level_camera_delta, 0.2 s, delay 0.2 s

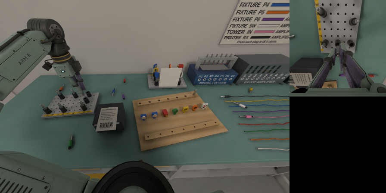R -319 335 395, 0 100 0, -12 0 99, 9. Base. Camera 451, 0 70 71, 100 0 0

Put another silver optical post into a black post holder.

R500506500500500500491 B500500500
